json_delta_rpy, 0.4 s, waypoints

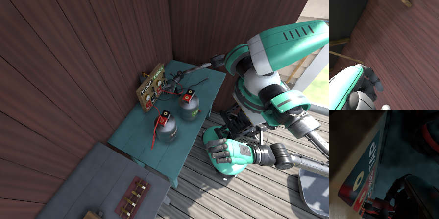R 536 -449 842, 88 41 25, 18 20 -96, 1, tips 18 37 105, 18 61 106, 7 45 63, -10 43 56, -22 42 51. L 497 336 1339, 78 -27 -57, -53 19 -82, 14, tips 17 -27 106, 17 -68 107, 7 -44 74, -10 -40 66, -22 -39 59. Base. Camera 634 512 1898, -5 -58 -81, -96 24 -11

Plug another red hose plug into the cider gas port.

{"right": {"position": {"x": 10.4, "y": -11.3, "z": -0.3}, "rotation": {"roll": 0.2, "pitch": 0.2, "yaw": -0.8}, "grip": 0.00, "thumb": {"thumb_x": 3.1, "thumb_y": 22.6, "thumb_z": -15.1}, "index": {"index_x": 5.1, "index_y": -21.2, "index_z": -13.4}, "middle": {"middle_x": 0.0, "middle_y": 0.0, "middle_z": -0.1}, "ring": {"ring_x": -0.2, "ring_y": 0.2, "ring_z": -0.4}, "little": {"little_x": 0.9, "little_y": -1.1, "little_z": 0.1}}, "left": {"position": {"x": -0.3, "y": 0.4, "z": 0.0}, "grip": 0.14, "thumb": {"thumb_x": 0.1, "thumb_y": 0.5, "thumb_z": 0.0}, "index": {"index_x": -0.4, "index_y": 0.0, "index_z": -0.1}, "middle": {"middle_x": 0.0, "middle_y": -0.2, "middle_z": -0.1}, "ring": {"ring_x": -0.1, "ring_y": -0.2, "ring_z": 0.0}, "little": {"little_x": 0.3, "little_y": -0.1, "little_z": -0.9}}, "base": {"forward": 0.1, "left": 0.1, "turn_left": 0.0}}
